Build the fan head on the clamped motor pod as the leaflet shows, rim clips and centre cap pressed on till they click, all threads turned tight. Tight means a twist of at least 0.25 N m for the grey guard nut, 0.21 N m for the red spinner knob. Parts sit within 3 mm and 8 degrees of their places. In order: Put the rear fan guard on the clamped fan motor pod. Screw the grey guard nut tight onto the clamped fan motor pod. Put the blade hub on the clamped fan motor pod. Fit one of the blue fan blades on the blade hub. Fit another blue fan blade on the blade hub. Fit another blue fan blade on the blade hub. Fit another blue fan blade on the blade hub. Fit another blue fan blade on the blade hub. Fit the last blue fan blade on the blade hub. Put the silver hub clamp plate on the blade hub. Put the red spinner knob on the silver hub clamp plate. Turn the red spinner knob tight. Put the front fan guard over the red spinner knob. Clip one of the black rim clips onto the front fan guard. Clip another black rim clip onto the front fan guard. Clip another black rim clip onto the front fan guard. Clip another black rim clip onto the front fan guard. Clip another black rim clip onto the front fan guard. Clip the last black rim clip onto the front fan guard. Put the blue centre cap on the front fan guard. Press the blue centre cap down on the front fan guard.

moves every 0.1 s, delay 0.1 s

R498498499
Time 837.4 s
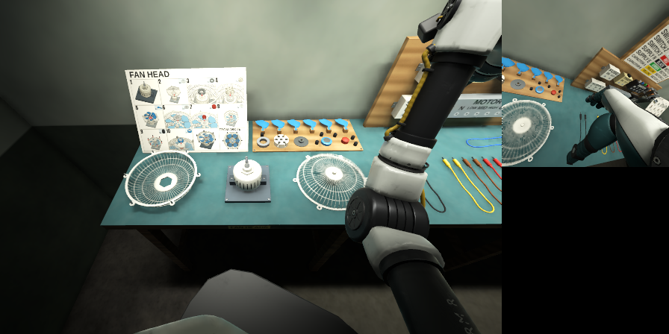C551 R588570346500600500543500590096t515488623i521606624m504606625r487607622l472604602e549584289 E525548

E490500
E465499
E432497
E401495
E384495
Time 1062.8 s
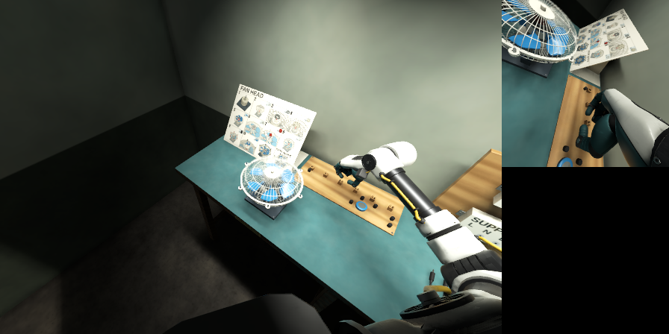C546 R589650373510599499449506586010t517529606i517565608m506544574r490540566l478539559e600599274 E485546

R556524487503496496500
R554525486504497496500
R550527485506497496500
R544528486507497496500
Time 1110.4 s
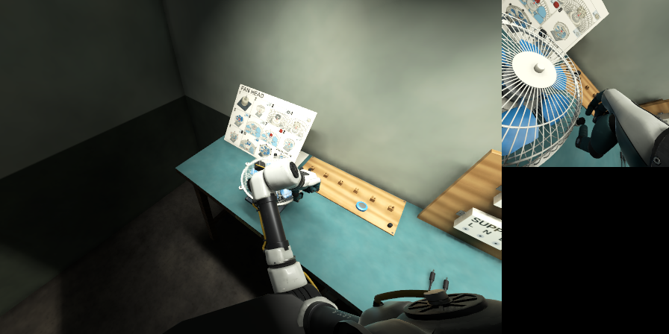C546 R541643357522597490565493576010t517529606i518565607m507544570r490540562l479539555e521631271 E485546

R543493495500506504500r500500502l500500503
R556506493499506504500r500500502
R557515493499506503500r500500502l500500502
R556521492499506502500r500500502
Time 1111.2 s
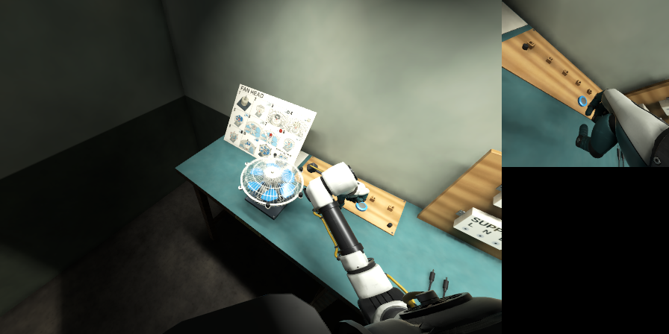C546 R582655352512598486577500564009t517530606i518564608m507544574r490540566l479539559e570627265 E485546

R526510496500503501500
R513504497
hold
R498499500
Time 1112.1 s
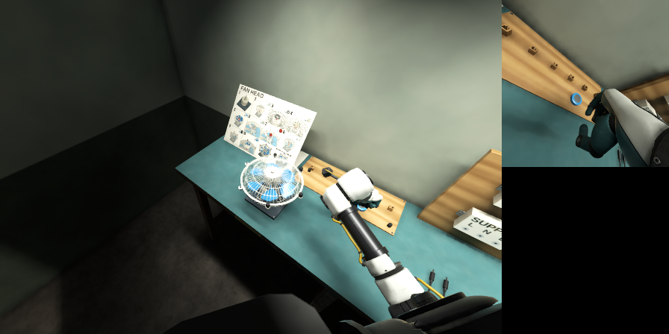C546 R589658350510598485579501562009t517530606i518564608m507544574r490540566l479539559e577624263 E485546

B489511525
B485515535
B486513531
B493507516
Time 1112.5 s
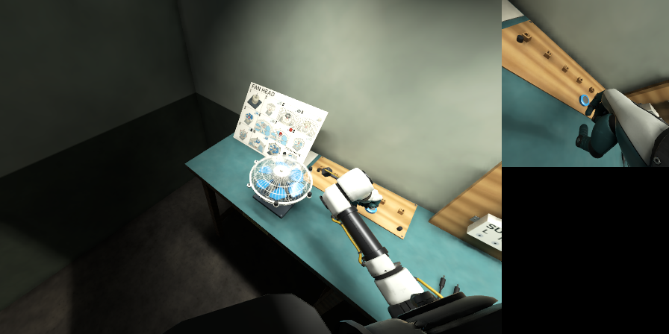C547 R589658349511598485579501562009t517530606i518564608m507544574r490540566l479539559e577624260 E485546

hold
hold
hold
hold
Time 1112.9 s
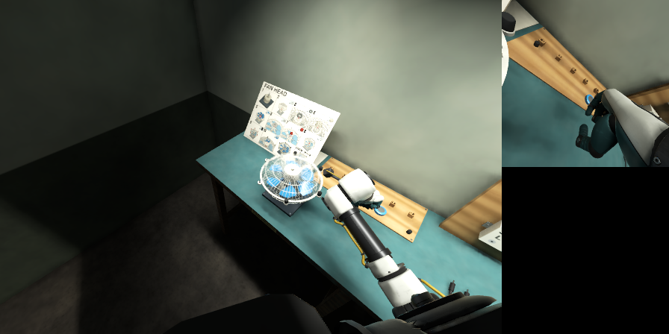C547 R590658349510598485579501562009t517530606i518564608m507544574r490540566l479539559e580623260 E485546

hold
hold
hold
hold
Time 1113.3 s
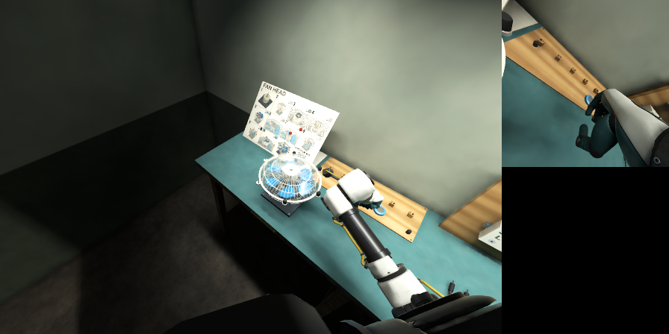C546 R590658349511598485579501562009t517530606i518564608m507544574r490540566l479539559e579623260 E485546

hold
hold
R506494497500502500500
R514491495500505500500
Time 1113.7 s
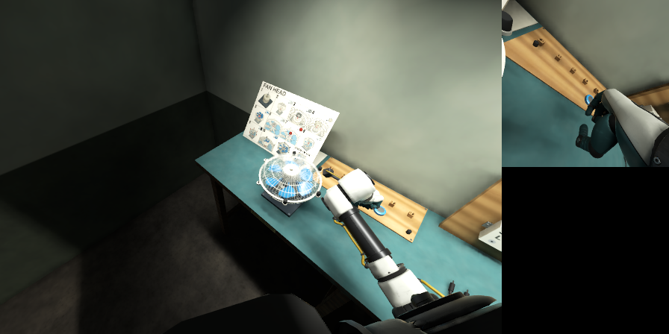C547 R590658349510598485579501561009t517530606i518564608m507544574r490540566l479539559e580623260 E485546

R531497491499507499500
R545507487499508498500
R553512485498509498500
R555512484499509498500
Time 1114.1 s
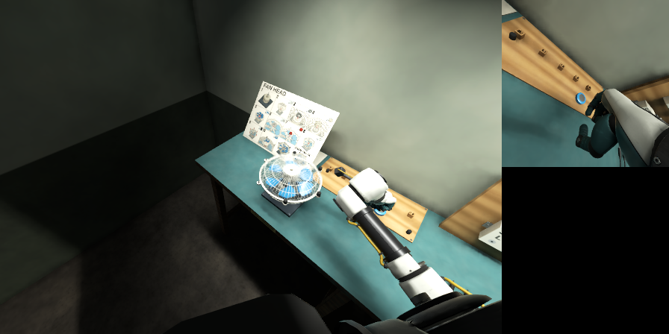C547 R604659345510598483585500553009t517530606i518564608m507544574r490540566l479539559e594612258 E485546

R556512483499509498500
R555512482499509498500
R552512482500509499500
R548512483501509500500
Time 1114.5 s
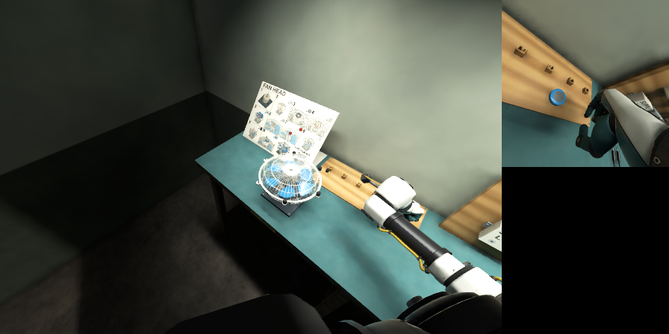C547 R626665339510597479591500542009t517530606i518564608m507544574r490540566l479539559e604600256 E485546

R532512487501507500500
R517511491501504500500
R505507495501502500500
R502502497501501500500
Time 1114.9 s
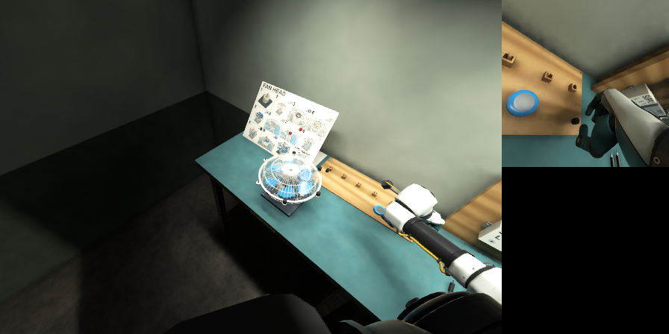C547 R638670335507598480594500534009t517530606i518564608m507544574r490540566l479539559e604599256 E485546

hold
hold
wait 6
R500498497
R500498496
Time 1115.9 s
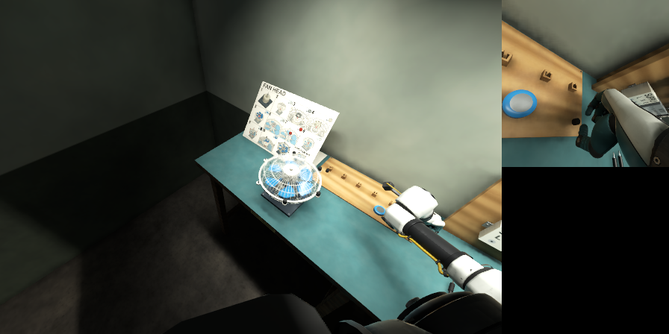C547 R639671335507598480594500533009t517530606i518564608m507544574r490540566l479539559e604600256 E485546

R500497496
hold
hold
hold
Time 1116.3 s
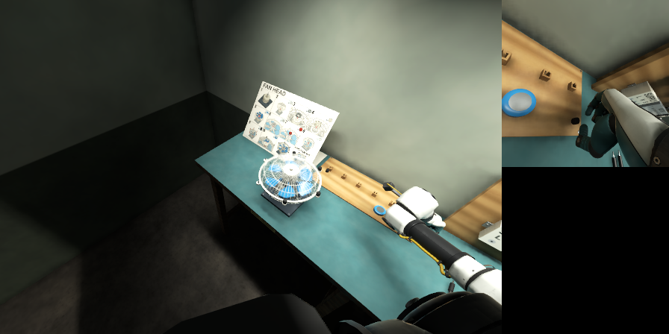C547 R639671334507598480594500533009t517530606i518564608m507544574r490540566l479539559e605599255 E485546

R500502498
R500507499
R500510499
R499509499
R499507498
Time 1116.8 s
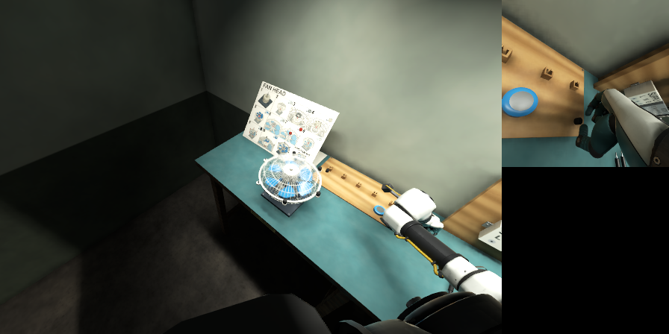C547 R639674335507598480594500533009t517530606i518564608m507544574r490540566l479539559e601604256 E485546

R499505498
hold
hold
hold
